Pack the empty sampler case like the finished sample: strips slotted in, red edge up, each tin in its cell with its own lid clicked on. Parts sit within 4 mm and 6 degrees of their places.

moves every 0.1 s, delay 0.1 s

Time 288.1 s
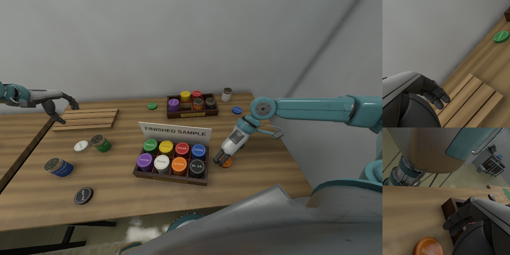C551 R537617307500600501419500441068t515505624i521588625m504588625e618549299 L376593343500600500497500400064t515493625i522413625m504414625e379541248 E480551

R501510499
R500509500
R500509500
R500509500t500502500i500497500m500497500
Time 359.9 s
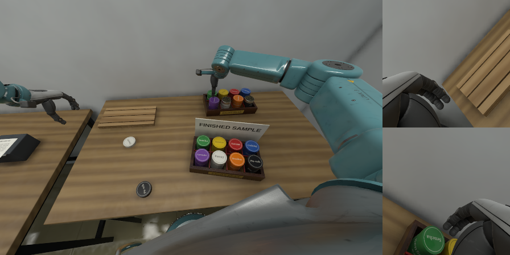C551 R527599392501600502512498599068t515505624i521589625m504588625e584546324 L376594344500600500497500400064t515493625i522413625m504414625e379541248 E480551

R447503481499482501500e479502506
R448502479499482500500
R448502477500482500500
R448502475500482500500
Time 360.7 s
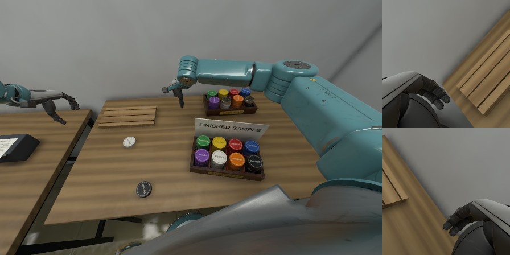C551 R481601371500600501458499591068t515505624i521589625m504588625e562548328 L376593344500600500497500400064t515493625i522413625m504414625e379541248 E480551

R453503468500483500500e472502500
R454502467500482500500
R455502466499482500500
R455502466499483500500
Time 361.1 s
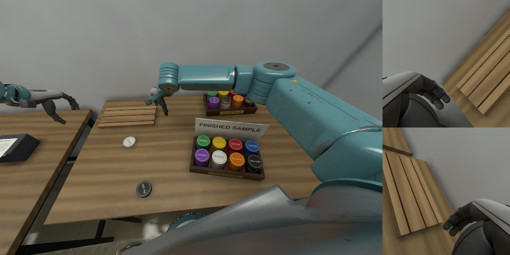C551 R462602357501600501437500577068t515505624i521589625m504588625e550549327 L376593344500600500497500400064t515493625i522413625m504414625e379541248 E480551

R455502465500483501500
R456502465500482501500e468500494
R456503465500482500500
R456504466500482500500
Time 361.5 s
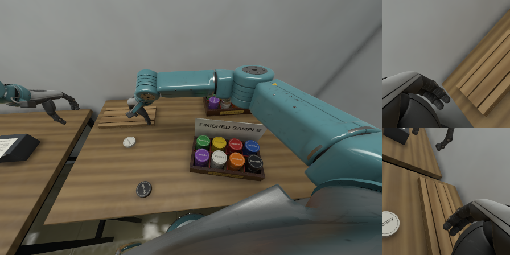C551 R443602343500600501419500559068t515505624i521589625m504588625e536549325 L376593343500600500497500400064t515493625i522413625m504414625e379541248 E480551

R461511468499484500500
R469522475499487501500
R479528484500492501500
R490528492
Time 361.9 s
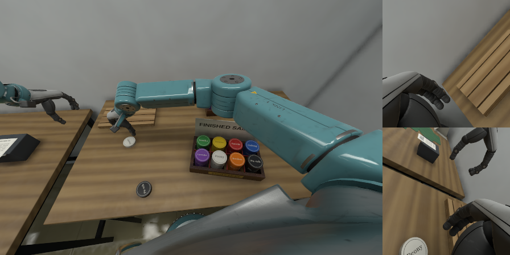C551 R430610332500600500409500542068t515505624i521589625m504588625e524555319 L376593343500600500497500400064t515493625i522413625m504414625e379541248 E480551

R497520497
R499510499
hold
hold
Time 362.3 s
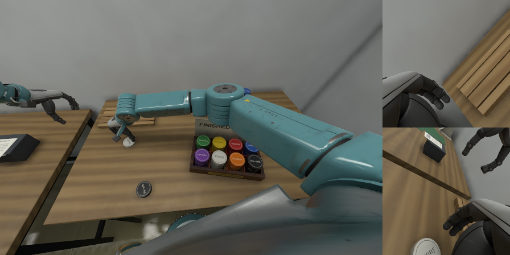C551 R429616331500600500409500542068t515505624i521589625m504588625e523558317 L376593343500600500497500400064t515493625i522413625m504414625e379541248 E480551

hold
R501503500
R500507500e499500499
R500510500
R500509500500499500500
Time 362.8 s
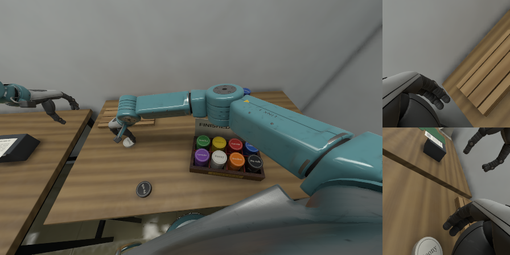C551 R429618331500600500409500542068t515505624i521589625m504588625e523558317 L376593344500600500497500400064t515493625i522413625m504414625e379541248 E480551

R501510500
R500509499
R500510499
R500509500t500502500i500497500m500497500
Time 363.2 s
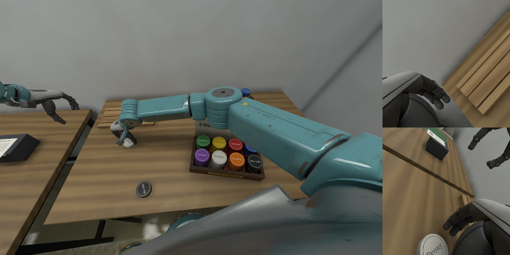C551 R429622331500600500409500541068t515505624i521589625m504588625e523560316 L376593343500600500497500400064t515493625i522413625m504414625e379541248 E480551

R500509500t500508500i500491500m500492500
R500509500t500501500i500499500m500499500
Rt500506500i500497500m500499500
R500502500t500501500i500498500m500498500
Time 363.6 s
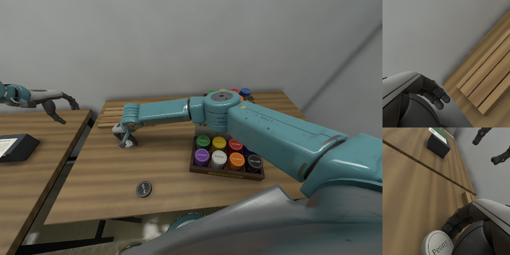C551 R429625331500600500409500542060t515509625i521584625m504584625e522562315 L376593343500600500497500400064t515493625i522413625m504414625e379541248 E480551

Rt500504500i500495500m500495500
Rt500504500i500495500m500495500
Rt500504500i500496500m500495500
R500499500t500499500i500499500m500499500
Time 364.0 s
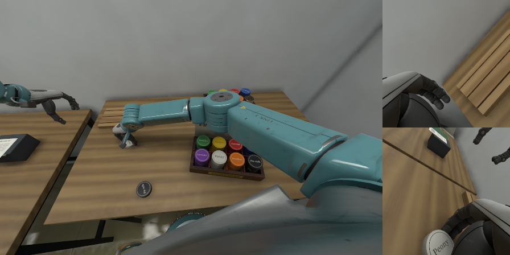C551 R429626331500600500409500542051t515513625i521579625m504579625e522562315 L376593344500600500497500400064t515493625i522413625m504414625e379541248 E480551

R500494500t501506500i500496500m500499500
R500489500t501513498i500492499m500497499
R500486500t501518498i500489499m500495499
R500485500
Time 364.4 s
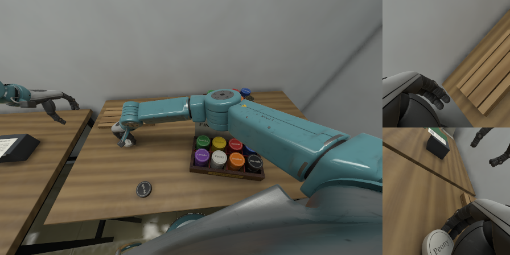C551 R429622331500600500409500541048t515515624i521579625m504578625e523561316 L376593344500600500497500400064t515493625i522413625m504414625e379541248 E480551

R500486500t501516498i500487498m500493499
R500487500t501514498i499488498m500494499
Rt501512498i499490498
R500497500t500511498i499492499m501496499
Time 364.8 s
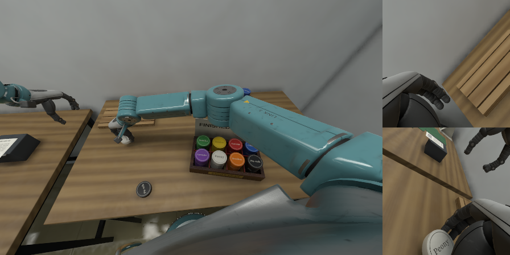C551 R429617331500600500409500542048t515515625i521578625m504577625e523559317 L376593344500600500497500400064t515493625i522413625m504414625e379541248 E480551

Rt500510499m501497500
Ri500494500
hold
R502495502i500493499m500497499
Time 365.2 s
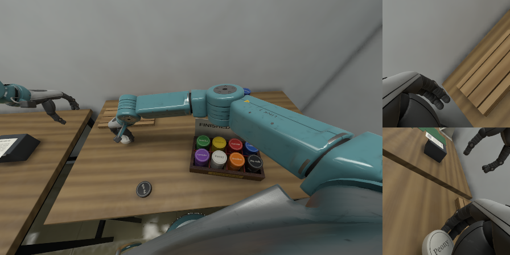C551 R429617331500600500409500542048t515514624i521578626m504578626e523558317 L376593343500600500497500400064t515493625i522413625m504414625e379541248 E480551

R507487506t500509499
R517482515500501500500e517487512
R529483525500502500500i500494499
R538487532500502500500t501510499
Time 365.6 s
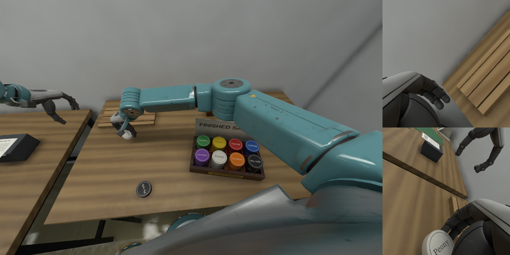C551 R434611335500600500409500542048t515514624i521578625m504577625e527555320 L376593343500600500497500400064t515493625i522413625m504414625e379541248 E480551

R541491534500502500500
R542494535500502500500t501511499i499493499
R542495535500503500500e536493509
R544495535
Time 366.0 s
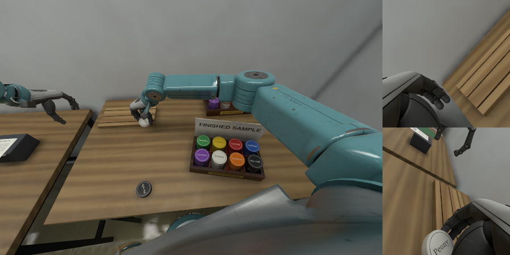C551 R451608349499600501411499545048t515514624i521578625m504577625e542553325 L376593343500600500497500400064t515493625i522413625m504414625e379541248 E480551

R545494533500502499500
R546495530500502499500
R547495527500502500500
R549495525500502500500
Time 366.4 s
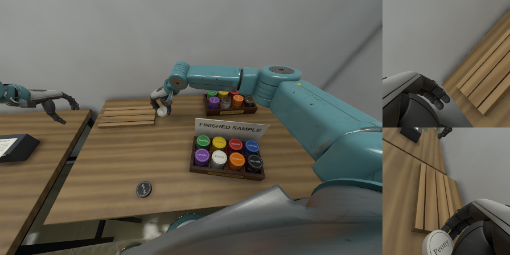C551 R472605364500600501412499548048t515514624i521578625m504577625e562551328 L376593343500600500497500400064t515493625i522413625m504414625e379541248 E480551

R550494523500502500500e537494497
R551495521500502500500e537493495
R551495520501502500500
R552495518501503500500
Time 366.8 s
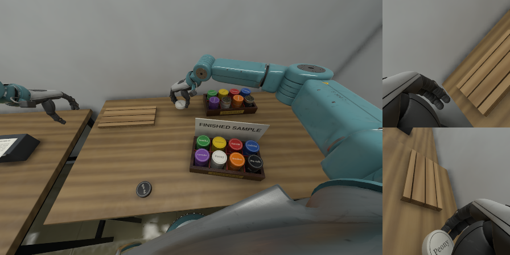C551 R491603372499600502414499550048t515514624i521578625m504577625e574549326 L376593343500600500497500400064t515493625i522413625m504414625e379541248 E480551

R552495517500503500500
R553494516500503499500
R553495515500503499500
R553494513500502500500e528494487
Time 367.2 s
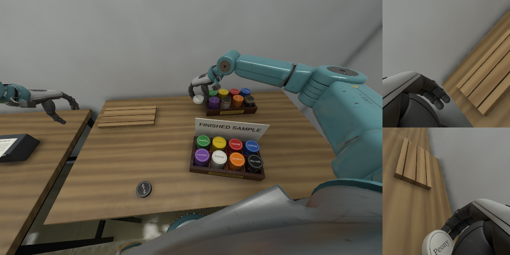C551 R515600380500600503416498554048t515514624i521578625m504577625e591548320 L376593343500600500497500400064t515493625i522413625m504414625e379541248 E480551

R554495512500502500500e527494486
R553494512500503500500e524495486
R551495511500503500500
R545496509
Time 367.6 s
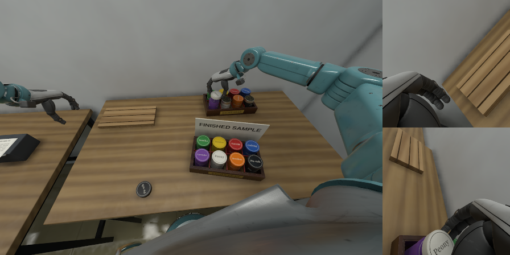C551 R535598384499600503418498557048t515514624i521578625m504577625e599546316 L376593343500600500497500400064t515493625i522413625m504414625e379541248 E480551

R534498506500501500500
R521498504
hold
hold
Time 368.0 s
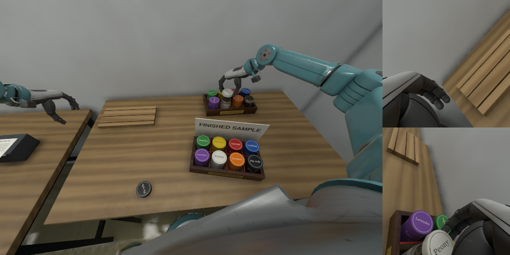C551 R547598387499600503419498558048t515514624i521578625m504577625e605546312 L376593343500600500497500400064t515493625i522413625m504414625e379541248 E480551

hold
hold
R500503500
R500507500
R500509500500501499500
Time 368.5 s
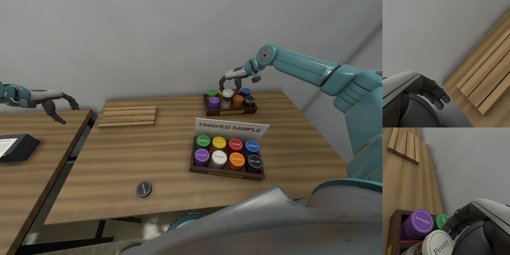C551 R547598387499600503419498558048t515514624i521578625m504577625e605546312 L376593343500600500497500400064t515493625i522413625m504414625e379541248 E480551

R500509500
R500508499
R500507499501500500500
R500507500
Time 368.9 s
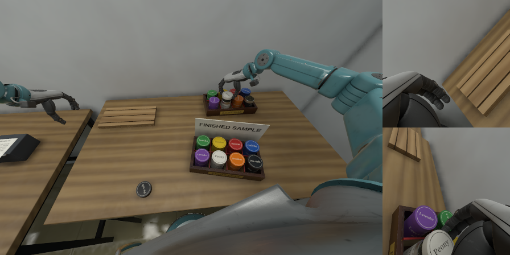C551 R547602387500600503419498559048t515514624i521578625m504577625e605547312 L376593343500600500497500400064t515493625i522413625m504414625e379541248 E480551

R500507500
R500507500
R500506500
R500506500
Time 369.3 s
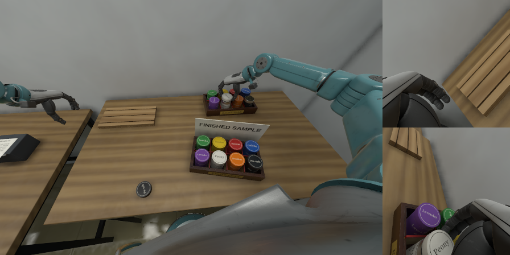C551 R548605387500600504419498559048t515514624i521578625m504577625e605548312 L376593343500600500497500400064t515493625i522413625m504414625e379541248 E480551

R500507500
R500507500
R500506500
R500504500
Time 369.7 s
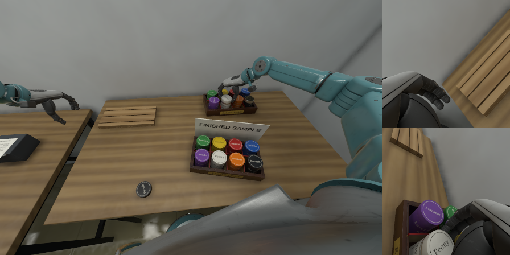C551 R548607387500600503419498559048t515514624i521578625m504577625e604550312 L376593343500600500497500400064t515493625i522413625m504414625e379541248 E480551

hold
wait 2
R500501500t502520497i500487498m500494499
R500502500t503532493i499479496m500490498
R500505500t503536490i499476495m500488497
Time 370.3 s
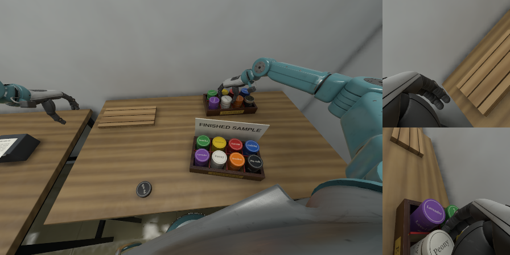C551 R548609387500600504419498559047t515515624i521577625m504577625e604550312 L376593343500600500497500400064t515493625i522413625m504414625e379541248 E480551

R500506500t503537489i499476494
R500508500m501488496
R500511500m501488497
R500513500
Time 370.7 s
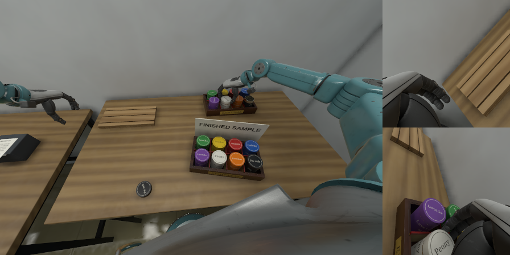C551 R547609387500600504419497559046t515516624i521577625m504576625e604551312 L376593344500600500497500400064t515493625i522413625m504414625e379541249 E480551

R501515500
R501515500
hold
R501510500
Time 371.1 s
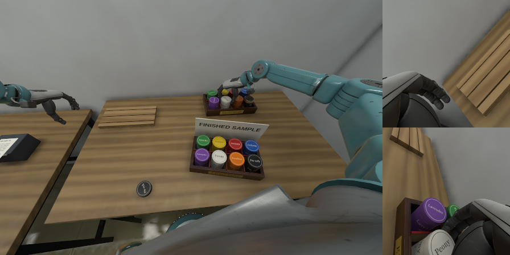C551 R547610388499600505419497559046t515515624i521576625m504576625e604551313 L376593344500600500497500400064t515493625i522413625m504414625e379541249 E480551

R501506499
R501502500
R500499500
R500495500e501494500
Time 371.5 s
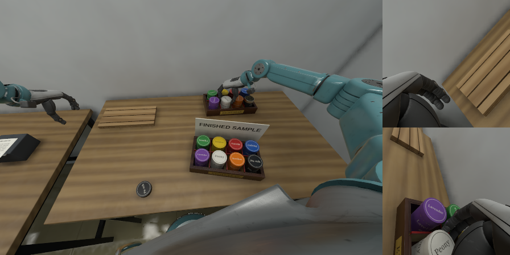C551 R547609387500600504419498559046t515515624i521576625m504576625e604551312 L376593344500600500497500400064t515493625i522413625m504414625e379541248 E480551

R500493499
R501493500
hold
hold
